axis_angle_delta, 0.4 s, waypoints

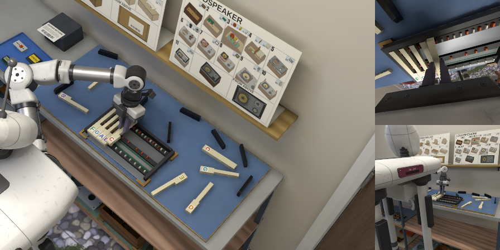R 600 20 71, -27 2 -96, -5 -100 0, 12. Base. Camera -78 -715 1480, 48 33 -81, 65 -76 7

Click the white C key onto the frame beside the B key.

position: -0.5 0.2 -0.1; rotation: -0.04 0.21 0.98 3.6; gripper: 0.0
base: 0.0 0.0 0.0
